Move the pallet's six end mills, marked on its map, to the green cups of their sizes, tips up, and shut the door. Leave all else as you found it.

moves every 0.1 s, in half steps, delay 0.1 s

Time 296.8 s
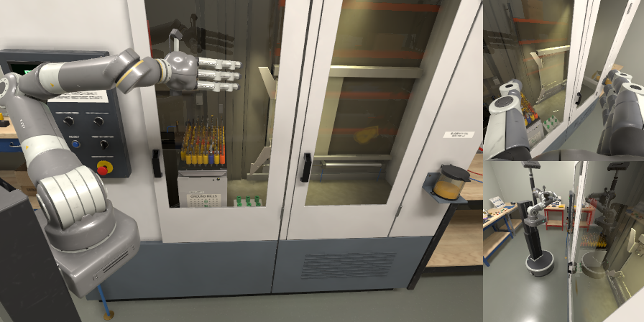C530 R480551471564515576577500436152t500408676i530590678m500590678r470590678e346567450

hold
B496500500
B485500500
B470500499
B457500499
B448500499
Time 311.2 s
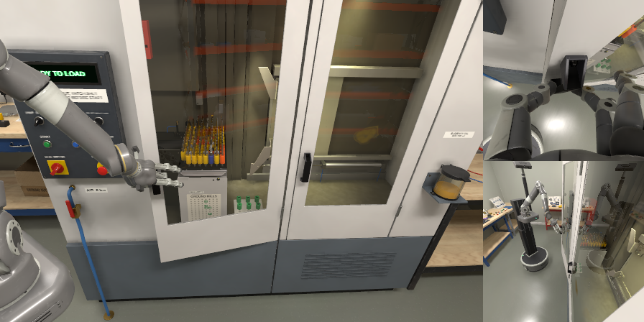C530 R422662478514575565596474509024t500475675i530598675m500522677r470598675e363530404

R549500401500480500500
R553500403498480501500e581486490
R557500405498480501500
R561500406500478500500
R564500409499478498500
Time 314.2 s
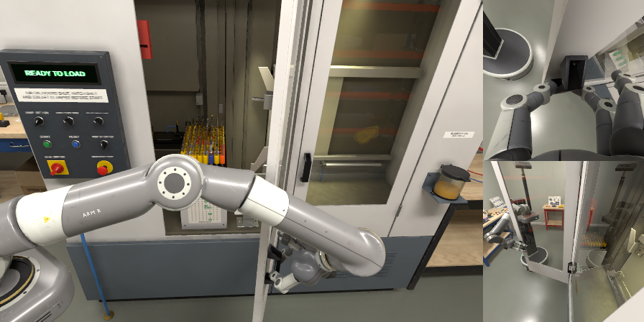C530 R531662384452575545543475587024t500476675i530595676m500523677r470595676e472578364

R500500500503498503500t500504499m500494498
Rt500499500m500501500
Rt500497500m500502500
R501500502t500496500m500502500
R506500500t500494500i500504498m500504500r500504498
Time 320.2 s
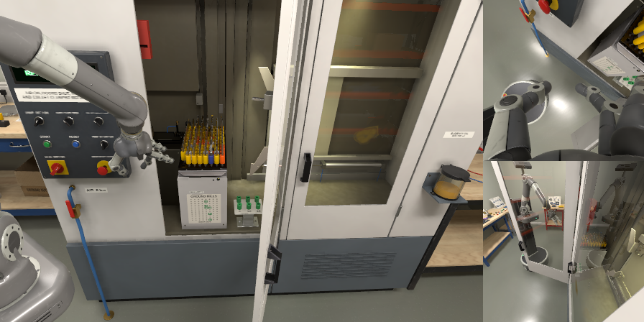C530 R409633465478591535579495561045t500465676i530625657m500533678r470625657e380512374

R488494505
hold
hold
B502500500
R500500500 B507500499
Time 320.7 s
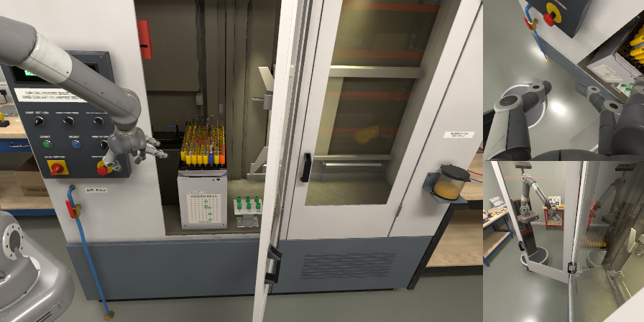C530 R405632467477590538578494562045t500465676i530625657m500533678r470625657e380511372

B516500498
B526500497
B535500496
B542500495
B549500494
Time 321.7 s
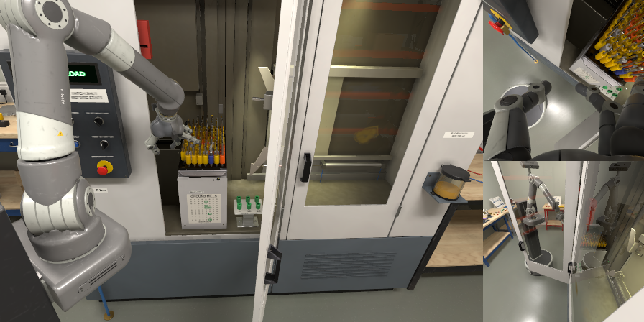C530 R433632501478590539580494560045t500465676i530625657m500533678r470625657e405511407

B568500493
B567499491
B564499492
B561500495
B556500495
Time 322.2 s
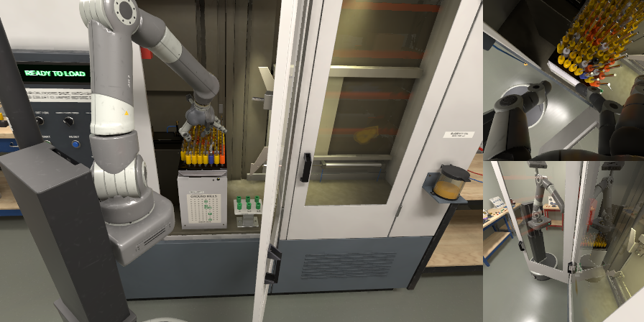C530 R459632530479590539582494557045t500465676i530625657m500533678r470625657e428511437

B550500493
B543500494
B535500496
B527500497
B519500498
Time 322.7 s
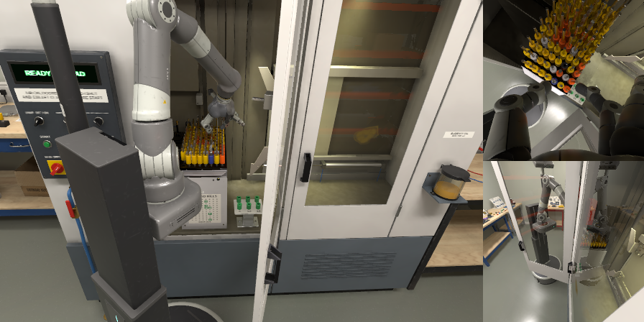C530 R478632550480590539583494556045t500465676i530625657m500533678r470625657e444511458

B509500499
hold
hold
hold
hold
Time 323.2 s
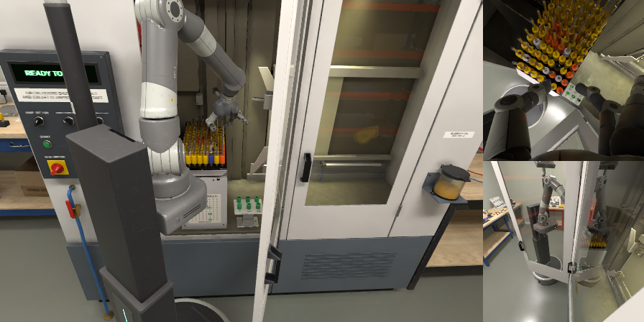C530 R481631553480590540583494555045t500465676i530625657m500533678r470625657e448511462

hold
hold
R492500511501494501500t500505500m500495500
R486504526501488501500t500512500m500488500
R477506542503482503500m500488500
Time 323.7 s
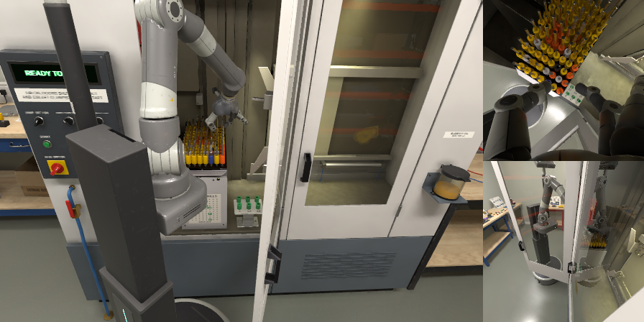C530 R480631554479589540582494557043t500466676i530625657m500532678r470625657e447512462

R467506554504476504500t500511500m500489500
R462510563504472504500t500506499i500499501m500491497r500499501
R465518563504472504500t500502500i500500499m500497500r500500499
R473534549504478504500t500504499i500499500m500493498r500499500
R484546529504486504500t500511496i500496504m500484494r500496504
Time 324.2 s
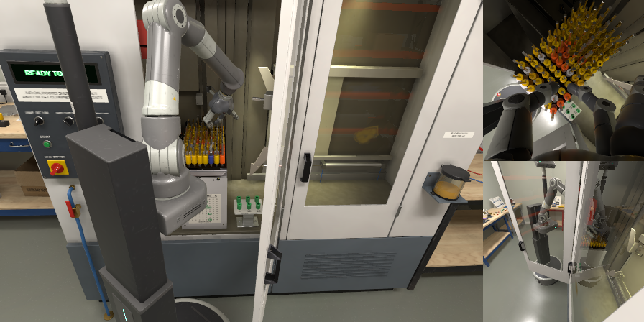C530 R471634569468588536567495574015t500478675i530624658m500517677r470624658e447518477

R492552511t500501500i500501500m500498500r500501500
R499550501m500506502
R501540499t500496502i500502498r500502498
R501530499501500499500m500506502e498512517
R500524500t500499501i500502498r500502498
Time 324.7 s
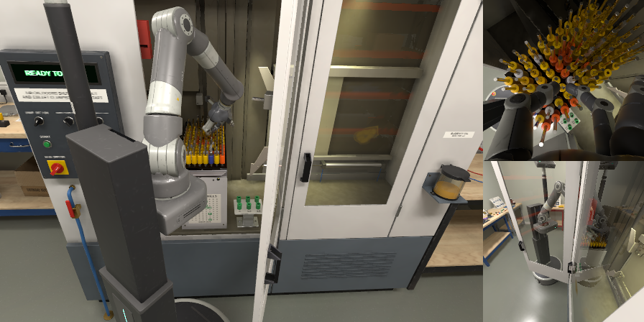C530 R469647573464586535562495578011t500481675i530623658m500515677r470623658e450524487

R499520499i500503497r500503497
R501518499
R501520499
R500520500
R500518500
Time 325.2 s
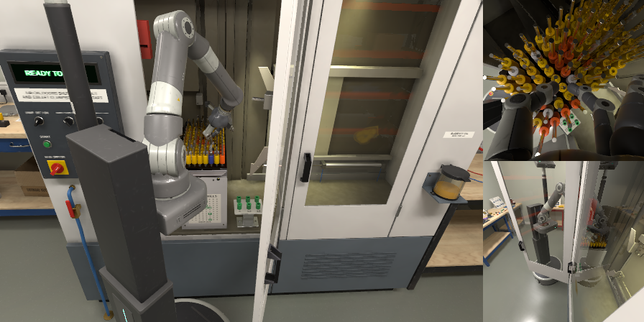C530 R469653573464586535562494578014t500480676i530622659m500518678r470622659e450526491

R501510499
R501502499
hold
hold
Rt500504500i500503498m500496500r500503498
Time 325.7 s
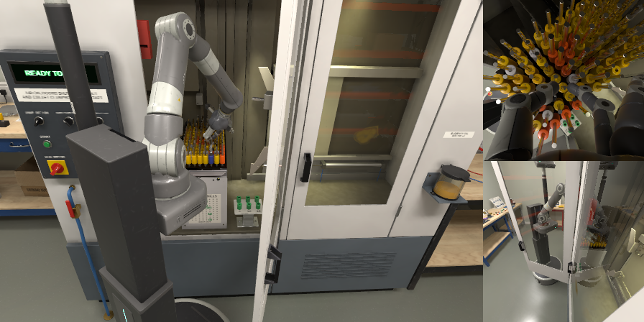C530 R469656573464586535562494578014t500480676i530622659m500518678r470622659e450527492

Rt500505500m500495500
Rt500505500m500495500
Rt500505500m500495500
Rt500502500m500499500
Rt500504498i500498502m500492497r500498502
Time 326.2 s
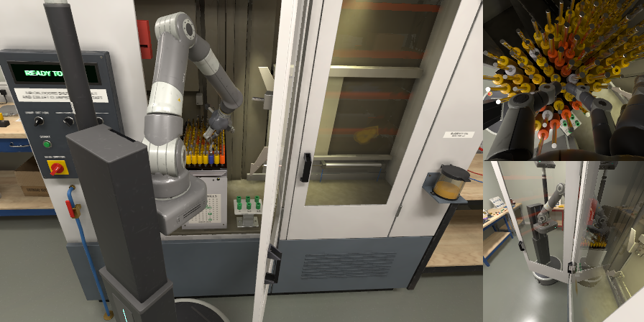C530 R469656573464586535562494578006t500485676i530624657m500513679r470624657e450527492

Rt500509496i500493506m500485493r500493506
Rt500512494m500479490
R500498500i500492506r500492506
R500482500t500513495i500492506r500492506
R500464503t500512495i500492506m500480491r500492506
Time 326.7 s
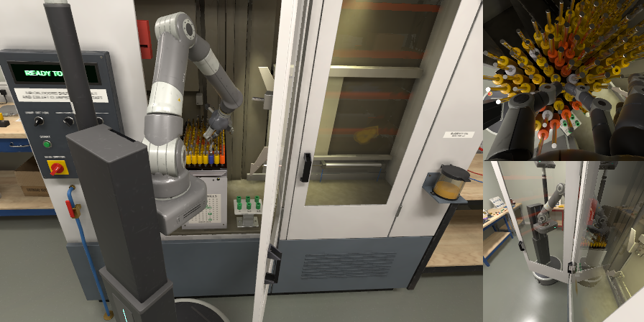C530 R469655573464586535562494578002t500486675i530616664m500512678r470616664e450527492

R500450500i500492505r500492505
R500440500i500492505r500492505
R499422501i500492505r500492505
R501408501i500492505r500492505
R510402498499500501500i500492504r500492504e492474456
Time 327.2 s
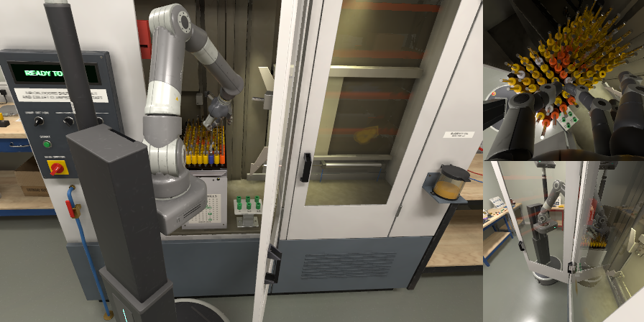C530 R469638573464586536562493578002t500486675i530604672m500512678r470604672e449521484

R524408495499502501500e496480463
R556438493500506500500
R586470488500508500500i500497501r500497501
R602490487499510501500
R604500486499512501500
